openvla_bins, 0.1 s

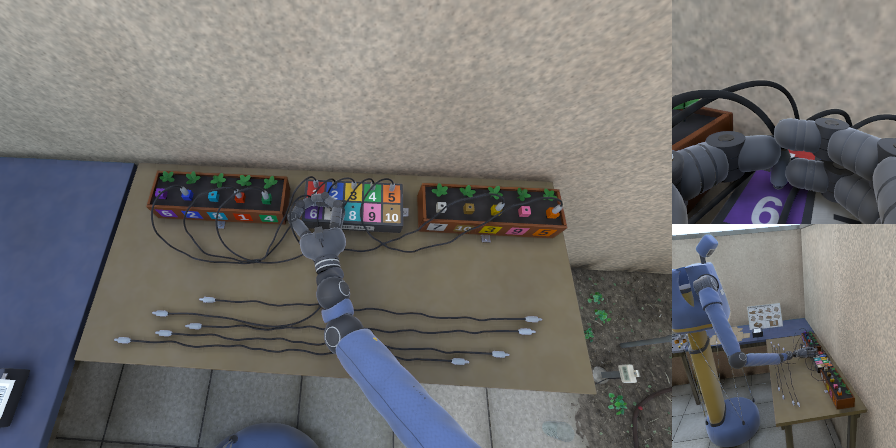R -58 -68 954, -20 -86 46, 98 -20 5, 0, tips 0 -14 159, 15 3 158, -15 12 159. Base. Camera 927, -1 -41 -91

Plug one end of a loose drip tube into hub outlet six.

128 129 131 128 128 128 0 128 128 128 128 128 128 128 128 128 128 128 128
